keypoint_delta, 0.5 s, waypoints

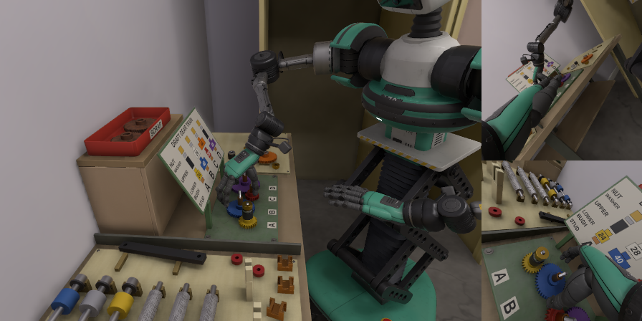R -18 491 704, -1 100 -1, -88 -2 -47, 83, tips 15 -2 124, 23 96 126, 6 96 125, -10 40 66, -21 40 59. L 277 497 590, -34 88 32, 66 47 -59, 30, tips 55 -104 74, 27 -144 97, 4 -153 102, -17 -145 98, -40 -122 85. Base. Camera 547, -2 47 88, 100 3 0

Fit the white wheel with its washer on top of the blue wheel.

R520430579493500485507500519t500507500i500494500m500491500r500500499l500499500 L500501500497497502503501496t500500499i501501500m500501500r500500500 B500500500
